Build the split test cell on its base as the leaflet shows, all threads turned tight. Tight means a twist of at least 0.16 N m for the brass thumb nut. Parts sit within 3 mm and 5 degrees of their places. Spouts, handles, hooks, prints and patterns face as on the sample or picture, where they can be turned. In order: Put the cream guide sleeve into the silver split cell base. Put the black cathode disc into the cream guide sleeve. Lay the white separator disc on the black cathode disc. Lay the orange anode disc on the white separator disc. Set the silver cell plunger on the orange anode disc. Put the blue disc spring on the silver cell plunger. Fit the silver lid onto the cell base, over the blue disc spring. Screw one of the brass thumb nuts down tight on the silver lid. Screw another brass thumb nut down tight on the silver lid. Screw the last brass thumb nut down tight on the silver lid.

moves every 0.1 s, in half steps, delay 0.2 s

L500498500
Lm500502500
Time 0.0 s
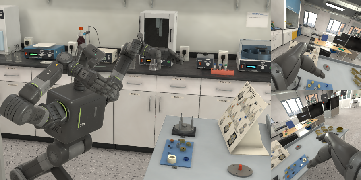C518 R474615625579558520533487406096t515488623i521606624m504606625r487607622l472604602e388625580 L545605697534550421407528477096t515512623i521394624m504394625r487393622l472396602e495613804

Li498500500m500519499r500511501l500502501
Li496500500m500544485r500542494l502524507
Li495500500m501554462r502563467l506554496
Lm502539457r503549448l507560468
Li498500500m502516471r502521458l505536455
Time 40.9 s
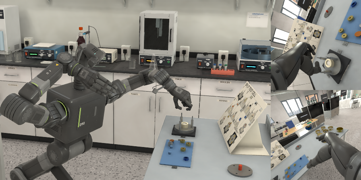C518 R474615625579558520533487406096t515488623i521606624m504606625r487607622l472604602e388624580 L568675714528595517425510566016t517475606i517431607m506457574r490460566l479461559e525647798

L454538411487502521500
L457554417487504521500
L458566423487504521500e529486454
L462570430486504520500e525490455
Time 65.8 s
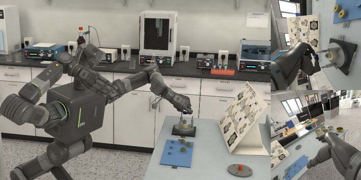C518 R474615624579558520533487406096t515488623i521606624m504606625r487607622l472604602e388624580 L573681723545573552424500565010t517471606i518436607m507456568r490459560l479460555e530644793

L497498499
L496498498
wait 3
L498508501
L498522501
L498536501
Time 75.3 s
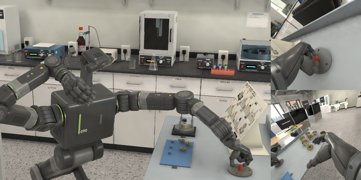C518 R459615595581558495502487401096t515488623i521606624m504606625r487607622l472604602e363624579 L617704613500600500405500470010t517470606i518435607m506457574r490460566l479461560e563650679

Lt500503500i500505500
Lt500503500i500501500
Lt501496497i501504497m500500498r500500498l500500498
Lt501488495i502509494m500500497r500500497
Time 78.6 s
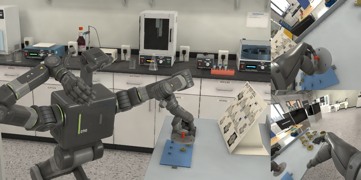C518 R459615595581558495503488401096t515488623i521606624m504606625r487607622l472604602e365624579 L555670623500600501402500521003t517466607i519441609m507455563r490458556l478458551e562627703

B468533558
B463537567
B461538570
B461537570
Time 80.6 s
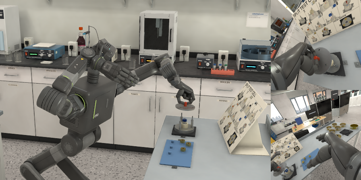C518 R496615660576558529543487411096t515488623i521606624m504606625r487607622l472604602e416624607 L572669725500600500402500479003t517466607i519441609m507455563r490458556l478458551e547627799

L497510495
L496524489
L496530486500502500500
L495528487
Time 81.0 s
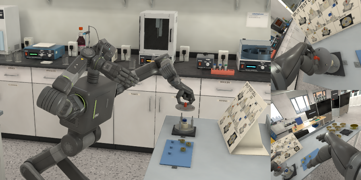C518 R496615660576558529543487411096t515488623i521606624m504606625r487607622l472604602e416624607 L572671724500600500402500479003t517466607i519441609m507455563r490458556l478458551e548628798

L495518491
L497506495
hold
L498496501
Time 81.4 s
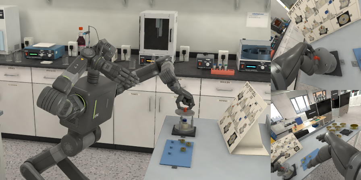C518 R496615660576558529543487411096t515488623i521606624m504606625r487607622l472604602e416624607 L571677722500600500402500480003t517466607i519441609m507455563r490458556l478458551e549630796

Lt503484491r500499500
hold
L499494503499498498500
L499496503500496496500
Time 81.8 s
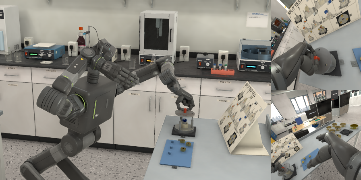C518 R496615660576558529543487411096t515488623i521606624m504606625r487607622l472604602e416624607 L571677722500600500402500480003t518466607i519441609m507455563r490457556l478458551e549630796

L498498504500492493500
L496500505500488493500
L496502505501490495500
L498506504501494497500
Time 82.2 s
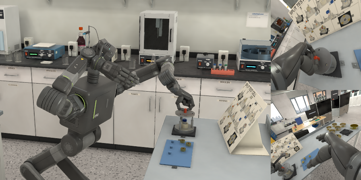C518 R496615660576558529543487411096t515488623i521606624m504606625r487607622l472604602e416624607 L571678722503600500403503475003t518466607i519441609m507455563r490457556l478458551e549630795

L499510503
L499514503
L498516501
L498518501
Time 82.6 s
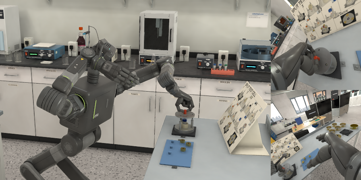C518 R496615660576558529543487411096t515488623i521606624m504606625r487607622l472604602e416624607 L571681722504600501404504473003t518466607i519441609m507455563r490457556l478458551e550631794

L498518501e502504499
L498514501e501502497
L498508501e501502497
Le501502497
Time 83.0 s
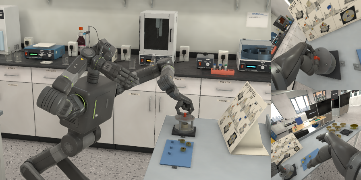C518 R496615660576558529543487411096t515488623i521606624m504606625r487607622l472604602e415624607 L571685722504600501404504473003t518466607i519441609m507455563r490457556l478458551e550632794

hold
hold
hold
L498496501t503488494i502513492
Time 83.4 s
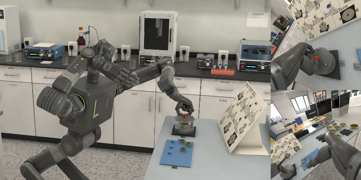C518 R496615660576558529543487411096t515488623i521606624m504606625r487607622l472604602e415624607 L571686722504600501404504473003t518466607i519441609m507455563r490457556l478458551e550633794

Lt501496498i500505498
L498494501t499500500i499500500
L498492501t499501500i498499500
L498486501t500502500i500498499
L497474502t500503500i500498499
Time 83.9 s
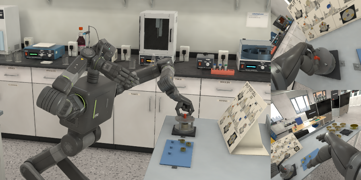C518 R496615660576558529543487411096t515488623i521606624m504606625r487607622l472604602e415624607 L571685722504600501404504473005t518467607i519440609m507455563r490457556l478458551e550632794

L497454502t500506500i499493499m500500502r500501501l500501501
L498436501t500504500i499494500m500501506r500500503l500500503e487468498
L498434501t499501499i498497499m500502507r500501504l500501503e482458501
L498446501m500501507r500501503l501503504e481458499
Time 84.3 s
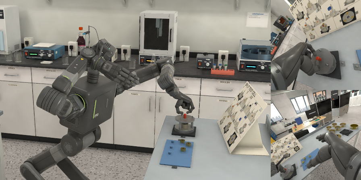C518 R496615660576558529543487411096t515488623i521606624m504606625r487607622l472604602e415624607 L571679722504600501404504473012t518472607i519435608m507456564r490457557l478459552e549629794

L499468503m500500505r500503504l501502504e487472501
Lr500502504l501501503
Lm500499502r500502503
Lr500500502l501500502
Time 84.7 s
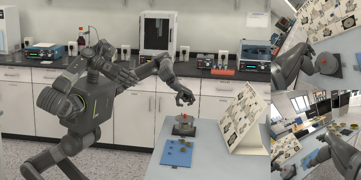C518 R496615660576558529543487411096t515488623i521606624m504606625r487607622l472604602e415624607 L571671723504600501404504473012t517472606i517434607m507457573r490460562l478461557e546623794

Lr500500502
Lt501501502i500499503m500500501l500500501
Lt501507509i499491511m499499510
Lt502520517i500476517m498487534
Lt501530515i504467513m499457547
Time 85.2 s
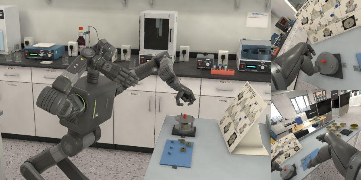C518 R496615660576558529543487411096t515488623i521606624m504606625r487607622l472604602e415624607 L571671723504600501404504473014t517473608i517433610m506456575r490460565l479461559e546623794

L498498501t498530506i505475504m501443536r500499501
Lt497519500i506490500m502455515
Lt497509499i504496499m501476501
Lt498504499
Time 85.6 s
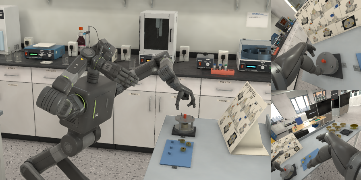C518 R496615660576558529543487411096t515488623i521606624m504606625r487607622l472604602e415624607 L571671722504600501404504473088t517506624i521399626m506408626r490460566l479461559e546623794

hold
Lt500497501i500504501m500503500
L499498494500502500500t500491501i500510501m500509500
L497500483500506500500t500486501i500512500m500512500
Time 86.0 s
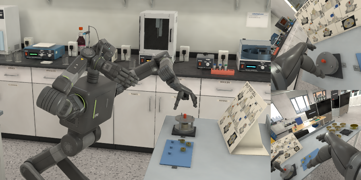C518 R496615660576558529543487411096t515488623i521606624m504606625r487607622l472604602e415624607 L571671722504600501404504473096t515512623i524395624m506394625r490460566l479461559e546623794

L497502467500512500500t500487500i500511500m500512500
L496504454500518500500t500489500i500511500m500512500
L498504444500522500500t500488500i500512500m500512500
L496506440500522500500t500486500i500511500m500512500
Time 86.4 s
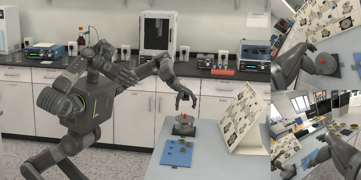C518 R496615660576558529543487411096t515488623i521606624m504606625r487607622l472604602e415624607 L571671718504600501403504478073t515497624i524410625m506408625r490460566l479461559e547624790

L496506440498522501500t500488500i500512500m500512500
L496508440499522503500t500490500i500512500m500512500
L497510442499522503500t500492500i500506500m500507500e503502461
L498516444500522500500t500498500i500504500m500505500
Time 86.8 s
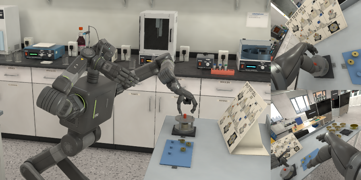C518 R496615660576558529543487411096t515488623i521606624m504606625r487607622l472604602e415624607 L571673706503600500400503493042t515482624i524425626m506424625r490460566l479461559e548624783

L497524446500522500500t500497500i500502500m500503500
L498530448498522501500t500497499i500503499m500502499r500500499
L497532451498522501500t501488497i499507498m500506498r500500497l500499498
L498534453498522501500t500499500i500501500m500501500r500501500l500499500
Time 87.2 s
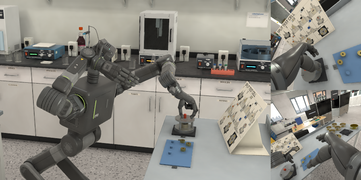C518 R496615660576558529543487411096t515488623i521606624m504606625r487607622l472604602e416624607 L570677695503600501400503508030t515476624i524431626m506431625r490460566l479461559e549626775

L497532451498522501500t500495499i500502500m500503500r500500499l501500500
L499534450498522501500t499505501i501496501m500498501r500500501l501500501
L498534448500522500500e503518466
L497534451501522502500t500504501r500500501l500500501e502518467
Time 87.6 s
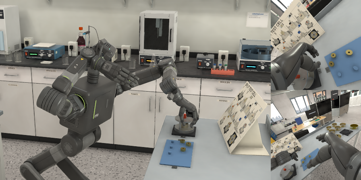C518 R496615660576558529543487411096t515488623i521606624m504606625r487607622l472604602e416624607 L570684685501600500402501522020t515470623i523435625m506434624r490460565l479461559e551631769

L497532458498520501500e502518467
L497528467498516501500
L498524480498510501500
L501514490
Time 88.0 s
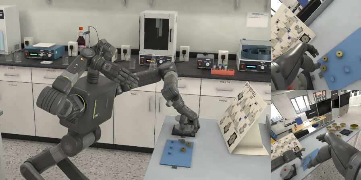C518 R496615660576558529543487411096t515488623i521606624m504606625r487607622l472604602e416624607 L570690676501600500406501535027t515474624i524432625m506432625r490460566l479461560e551634763

L499508498
hold
hold
hold
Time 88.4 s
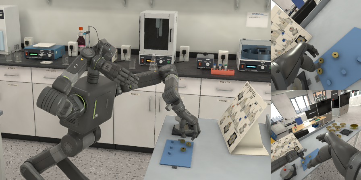C518 R496615660576558529543487411096t515488623i521606624m504606625r487607622l472604602e416624607 L570694673500600500408500538027t515474624i524432625m506432625r490460566l479461560e551636762

hold
hold
hold
L502498503
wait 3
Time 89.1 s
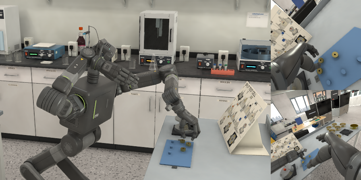C518 R496615660576558529543487411096t515488623i521606624m504606625r487607622l472604602e416624607 L570694674500600500408500538027t515474624i524432625m506432625r490460566l479461560e552636763

L498506501
L498516501
L498530501
L499536503
L498532504
